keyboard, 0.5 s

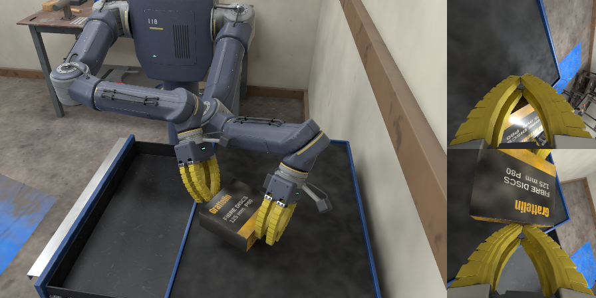R -36 650 658, 26 79 -55, -55 -34 -76, 0. L 100 658 543, -32 87 -38, -50 -50 -71, 0. Camera 1689, 0 60 80, 100 0 0

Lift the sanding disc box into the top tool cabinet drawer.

R> a106 f1 w5 e8 L> a123 f1 s12 e8
